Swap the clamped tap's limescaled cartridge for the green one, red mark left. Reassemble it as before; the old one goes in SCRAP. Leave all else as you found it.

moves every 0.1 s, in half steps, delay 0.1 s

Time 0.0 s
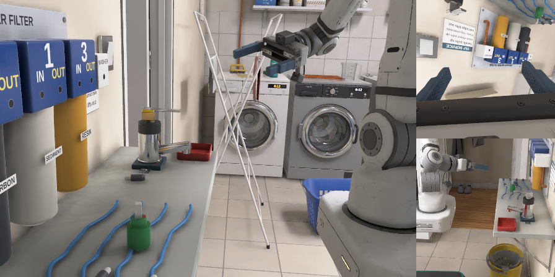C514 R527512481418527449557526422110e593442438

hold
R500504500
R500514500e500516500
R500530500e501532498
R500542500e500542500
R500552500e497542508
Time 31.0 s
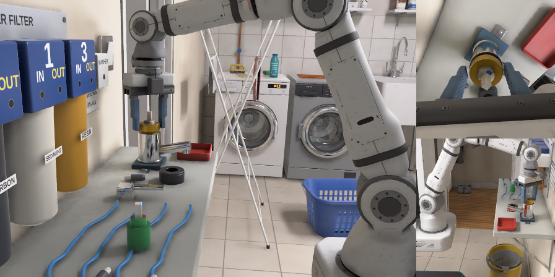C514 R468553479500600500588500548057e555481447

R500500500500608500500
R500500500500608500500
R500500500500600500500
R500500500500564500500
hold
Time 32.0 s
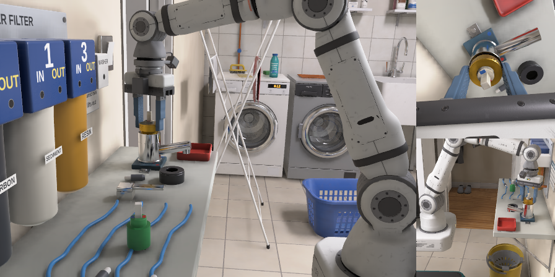C514 R468553479500600500589500454048e555481447

R500498500500492500490
R500498500500456500490
R500498500500416500500
R500496500500398500500
R500496500500394500500
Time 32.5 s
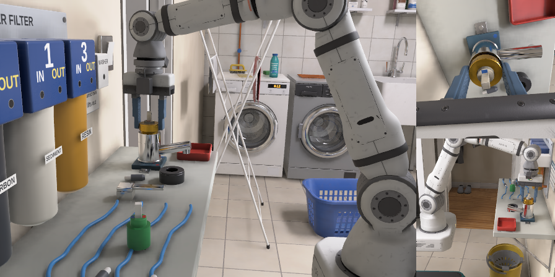C514 R468553479500600500600500494048e555481447

R500496500500392500500
R500496500500392500500
R500496500499394502500
R500496500499394502500
R500496500499392502500
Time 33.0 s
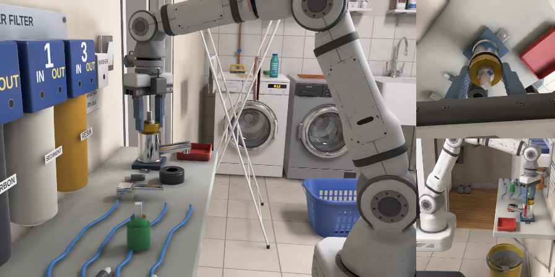C514 R468553479500600500553500585048e555481447

R500496500499392502500
R500496500499392502500
R500494500499394502500
R500494500499394502500
R500494500499392502500
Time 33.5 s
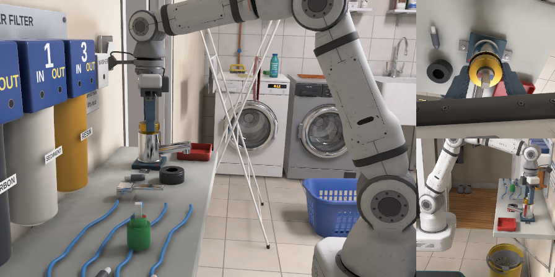C514 R468553479500600500467500595048e555481447

R500494500499392502500
R500494500500392500500
R500494500500392500500
R500494500500394500500
R500494500500394500500
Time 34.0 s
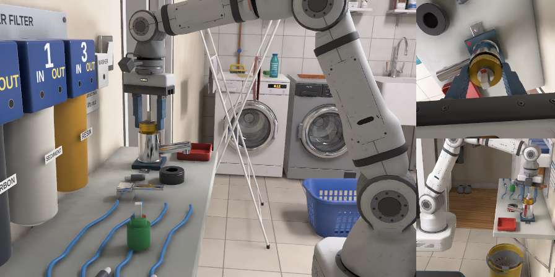C514 R468553479500600500401500515048e555481447

R500494500500400500500
R500494500500436500500
R500494500500476500500
hold
hold
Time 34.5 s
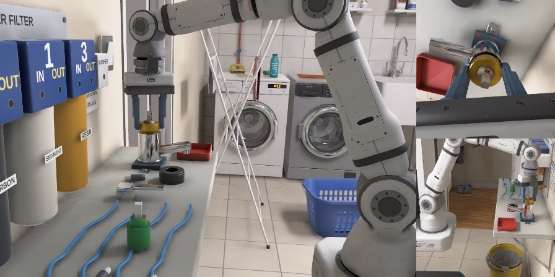C514 R468553479500600500405500467048e555481447

R500496500500500500510
R500498500500508500509
R500500500500544500500
R500502500498584499500
R500502500498604499500
R502500501500606500500
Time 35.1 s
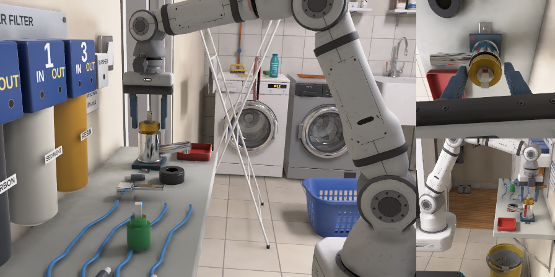C514 R468553479500600499400500508057e555481447

R503500499501606498500
R501500498501608498500
R498500499500608500500
R500498500500606500500
R502498501500606500500
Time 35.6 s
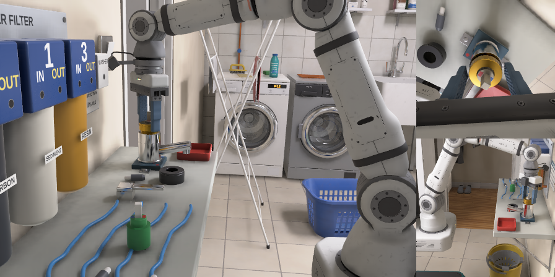C514 R468553479500600500451500587057e555481447

R500500500500608500500
R500500500500608500500
R500500500498606499500
R500500500498606499500
R500500500500608500500
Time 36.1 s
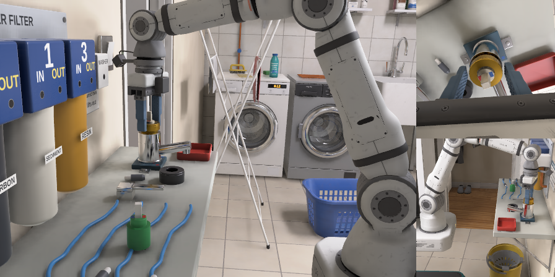C514 R468553479500600500546500589057e555481447

R500500500500608500500
R500500500500606500500
R502500501500606500500
R500498500500608500500
R500498500500608500500
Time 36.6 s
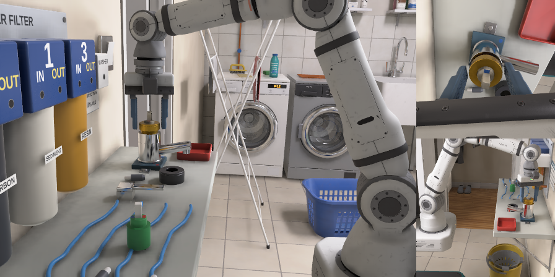C514 R468553479500600500599500511057e555481447

R500500500498600499500
R500500500498564499500
hold
hold
R500500500500500500460
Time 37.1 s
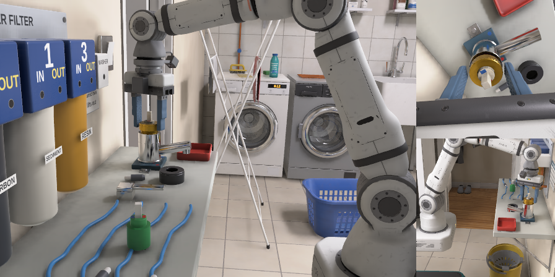C514 R468553479500600499589500454057e555481447

R500500500500500500460
R500500500500500500460
R500498500502498501460
R500498500502492501490
R500498500500456500490
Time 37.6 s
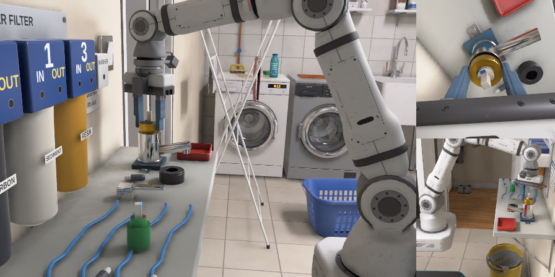C514 R468553479500600500589500455048e555481447

R500498500499416502490
R500496500499396502500
R500496500499394502500
R500496500499394502500
R500496500499392502500
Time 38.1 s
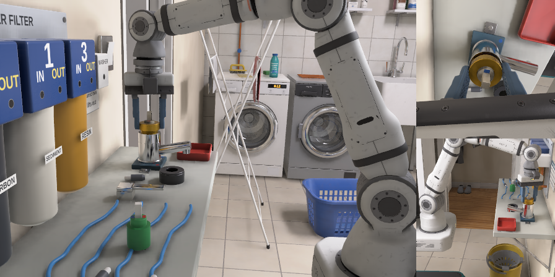C514 R468553479501600500595500532048e555481447

R500496500499392502500
R500496500499394502500
R500496500499394502500
R500496500499392502500
R500496500499392502500
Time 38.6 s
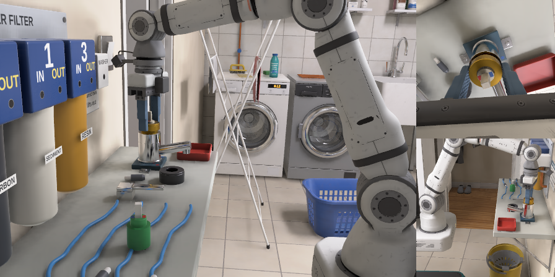C514 R468553479501600500526499597048e555481447

R500494500497392501500
R500494500497394501500
R500494500497394501500
R500494500500392500500
R500494500500392500500
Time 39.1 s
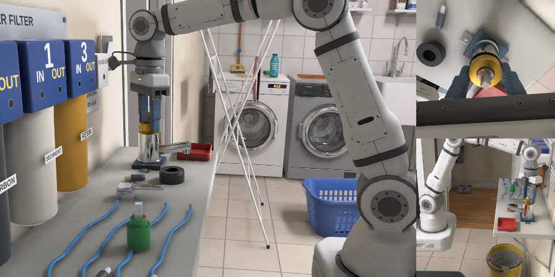C514 R468553479500600500434500575048e555481447

R500494500500392500500
R500494500500392500500
R500494500500394500500
R500494500500400500500
R500494500500436500500
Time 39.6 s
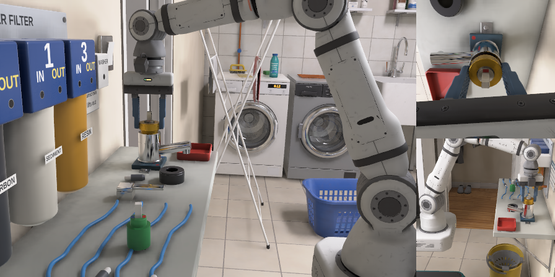C514 R468553479500600500401500486047e555481447

R500494500500476500500
hold
hold
R500496500500500500510
R500498500500508500509
R500500500500546500500
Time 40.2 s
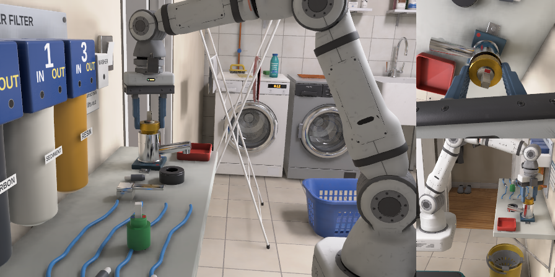C514 R468552479500600500405500469052e555481447

R500500500500584500500
R500502500498602499500
R500500500498606499500
R502500501500608500500
R502500501501608498500
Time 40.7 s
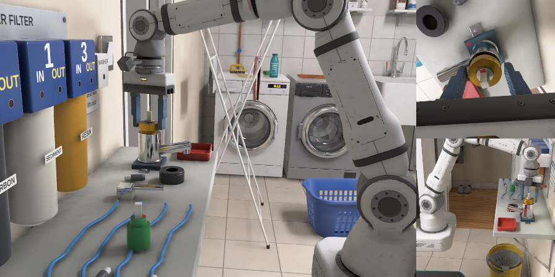C514 R468552479500600500411500545056e555481447

R501500498501608498500
R498500499500608500500
R500500500500606500500
R502500501500606500500
R500500500500608500500
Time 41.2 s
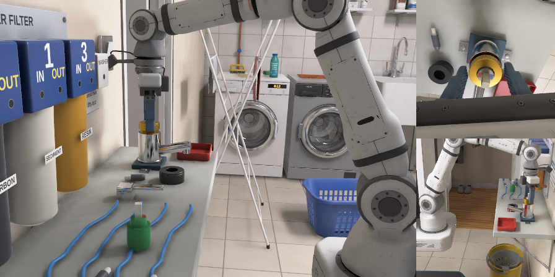C514 R468552479500600500488500599056e555481447

R500498500500608500500
R500498500498606499500
R500500500498606499500
R500500500500608500500
R500500500500608500500
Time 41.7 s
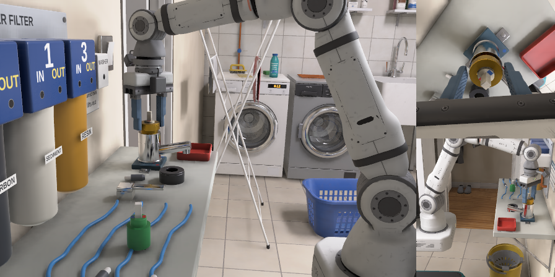C514 R468552479500600500577500564056e555481447

R500500500500606500500
R502500501500606500500
R500500500500608500500
R500498500500600500500
R500500500500564500500
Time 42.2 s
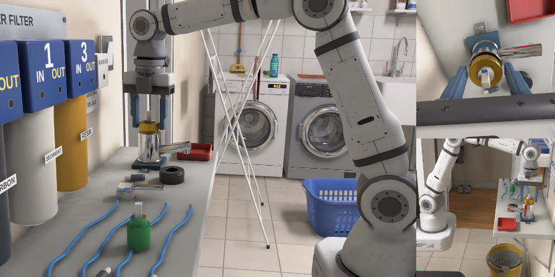C514 R468553479500600500593500464056e555481447

hold
hold
R500498500500500500460
R500498500500500500460
R500500500500500500460
hold
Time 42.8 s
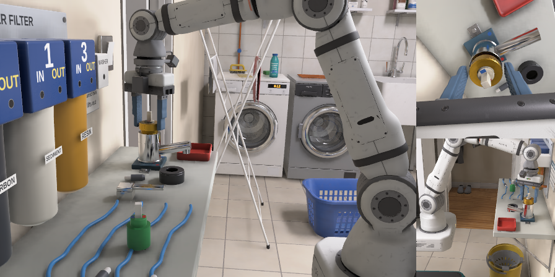C514 R468552479500600500589500454056e555481447

R500500500500500500460
R500500500500500500490
R500500500500492500490
R500500500500456500490
R500498500500416500500
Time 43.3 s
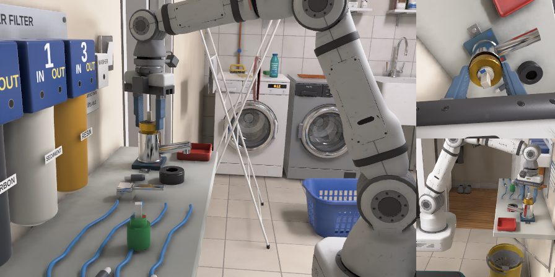C514 R468552479500600500591500459048e555481447

R500498500500396500500
R500498500500394500500
R500498500500394500500
R500498500500392500500
R500498500500392500500
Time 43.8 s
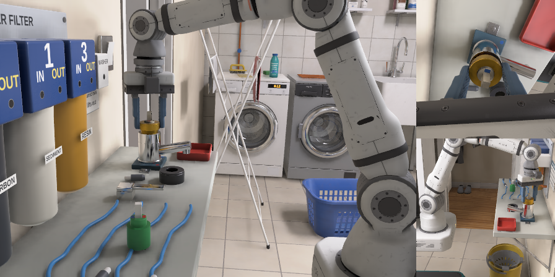C514 R468552479500600500587500550048e555481447

R500496500500392500500
R500496500499394502500
R500496500499394502500
R500496500499392502500
R500496500499392502500
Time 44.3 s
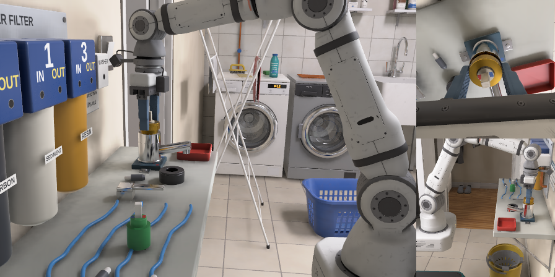C514 R468552479500600500516500599048e555481447

R500496500500392500500
R500496500500392500500
R500496500500394500500
R500496500500394500500
R500496500499392502500
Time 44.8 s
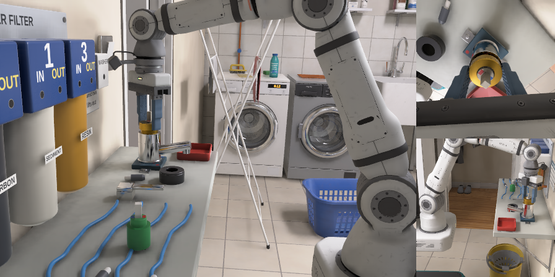C514 R468552479500600500426500568048e555481447

R500496500500392500500
R500498500500394500500
R500500500500400500500
R500500500499436502500
R500498500500476500500
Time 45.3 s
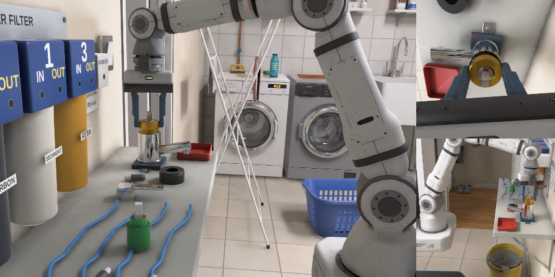C514 R468552479500600500403500478048e555481447

hold
R500500500
R500498500
R500486500
R500472500
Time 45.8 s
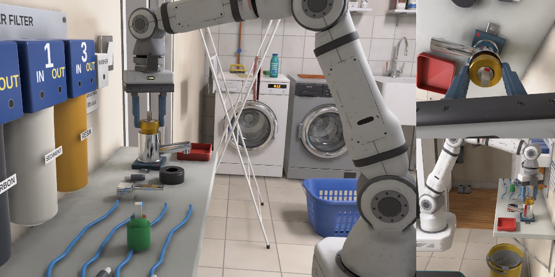C514 R468552479500600500405500467048e555481447

R502458501
R503448499500502500500
R506444489500508500500
R511450478500518500500
R521468461500536500500
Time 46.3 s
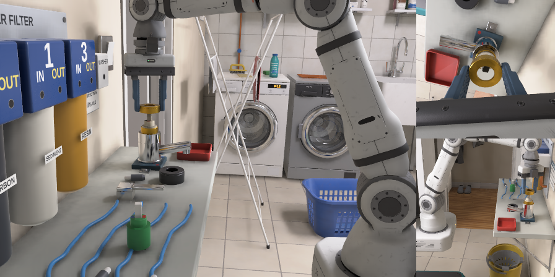C514 R468541478500600500405500470048e557480446

R531488445500552500500
R534500435500560500500
R534506435498564499500
R531514439498564499500
R530522440500564500500
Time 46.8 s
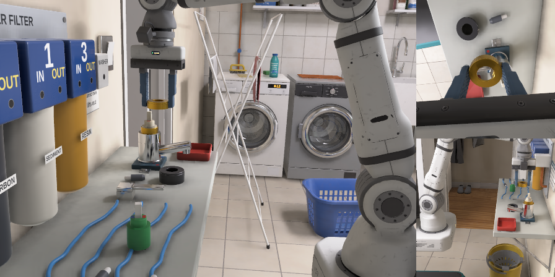C514 R476538462500600500402500522048e569475439

R529530444500564500500
R528538448498564499500
R524546451498564499500
R524552453500564500500
R524554453501564498500
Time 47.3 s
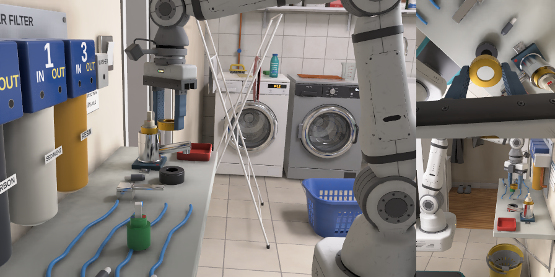C514 R483546449500600500427500568048e575473436

R523554455498564499500
R523554455498564499500
R525554456500564500500
R523554457500560500500
R519554462498552499500
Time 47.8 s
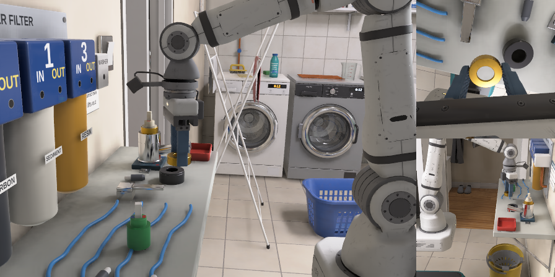C514 R489561437500600500477500597048e578473433

R512556477498534499500
R506554489500514500500
R501538498
R500520500
R500508500
